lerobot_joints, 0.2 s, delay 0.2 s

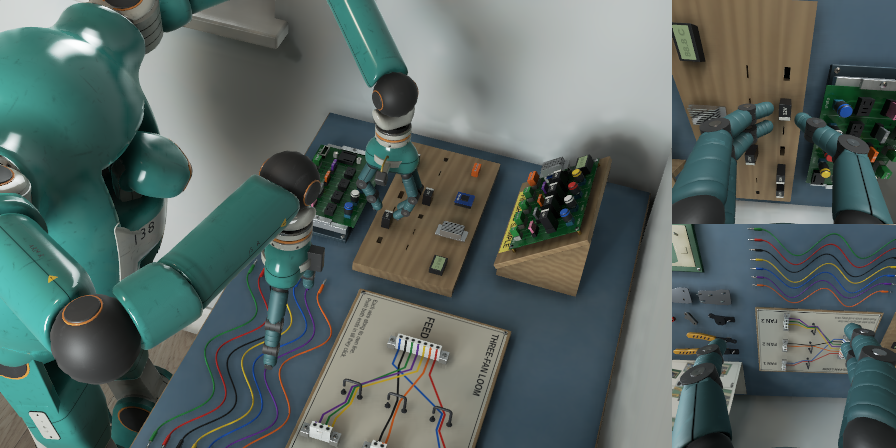R joints 93 66 -65 113 104 -95 -22, 401 -179 262, 0 0 -100, 0 100 0, 126, tips 0 -75 146, 12 74 147, -12 74 147. L joints 93 71 -105 101 94 -58 42, 456 299 63, 4 -1 -100, -99 10 -4, 23, tips 0 21 146, 12 -19 147, -12 -20 147. Torso joints 486. Base. Camera 654 -1151 1357, -14 72 -68, 97 24 5
{"right_j1.pos": 93.4, "right_j2.pos": 66.1, "right_j3.pos": -65.4, "right_j4.pos": 112.9, "right_j5.pos": 103.5, "right_j6.pos": -95.3, "right_j7.pos": -21.6, "right_grip.pos": 100, "right_thumb_x.pos": 0.0, "right_thumb_y.pos": -74.9, "right_thumb_z.pos": 145.6, "right_index_x.pos": 11.5, "right_index_y.pos": 73.6, "right_index_z.pos": 146.7, "right_middle_x.pos": -11.5, "right_middle_y.pos": 73.6, "right_middle_z.pos": 146.7, "left_j1.pos": 92.6, "left_j2.pos": 70.5, "left_j3.pos": -105.2, "left_j4.pos": 101.4, "left_j5.pos": 94.4, "left_j6.pos": -57.7, "left_j7.pos": 41.8, "left_grip.pos": 18, "left_thumb_x.pos": 0.0, "left_thumb_y.pos": 20.6, "left_thumb_z.pos": 145.6, "left_index_x.pos": 11.5, "left_index_y.pos": -19.3, "left_index_z.pos": 146.7, "left_middle_x.pos": -11.5, "left_middle_y.pos": -19.6, "left_middle_z.pos": 146.7, "t1.pos": 486.5, "forward.pos": 0.0, "left.pos": 0.0, "turn_left.pos": 0.0}

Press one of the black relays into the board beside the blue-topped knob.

{"right_j1.pos": 93.3, "right_j2.pos": 66.1, "right_j3.pos": -65.5, "right_j4.pos": 112.9, "right_j5.pos": 103.5, "right_j6.pos": -95.3, "right_j7.pos": -21.6, "right_grip.pos": 100, "right_thumb_x.pos": 0.0, "right_thumb_y.pos": -74.9, "right_thumb_z.pos": 145.6, "right_index_x.pos": 11.5, "right_index_y.pos": 73.6, "right_index_z.pos": 146.8, "right_middle_x.pos": -11.5, "right_middle_y.pos": 73.6, "right_middle_z.pos": 146.8, "left_j1.pos": 92.4, "left_j2.pos": 70.3, "left_j3.pos": -105.3, "left_j4.pos": 101.3, "left_j5.pos": 94.3, "left_j6.pos": -57.5, "left_j7.pos": 41.8, "left_grip.pos": 18, "left_thumb_x.pos": 0.0, "left_thumb_y.pos": 20.7, "left_thumb_z.pos": 145.5, "left_index_x.pos": 11.5, "left_index_y.pos": -18.7, "left_index_z.pos": 147.1, "left_middle_x.pos": -11.5, "left_middle_y.pos": -19.8, "left_middle_z.pos": 146.6, "t1.pos": 486.4, "forward.pos": -0.1, "left.pos": 0.0, "turn_left.pos": 0.0}
